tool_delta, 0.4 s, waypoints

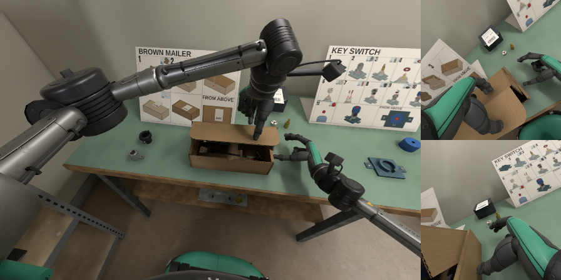R 248 458 355, -68 44 58, 61 -10 79, 86, tips 15 -4 125, 24 97 126, 6 97 125, -10 41 66, -22 39 60. L 117 320 316, -9 95 -28, -14 -29 -95, 70, tips 15 -4 124, 24 -89 125, 7 -90 125, -10 -41 66, -21 -39 59. Base. Head 9 43. Camera 1310, -1 76 65, 100 2 0

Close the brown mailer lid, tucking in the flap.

R507506519529489486499t500500500i500500500m500500500r500500500l500500500 L500501500500500500499t500500501i500500500m500500500r500500499l500500500 B500500500 E499500
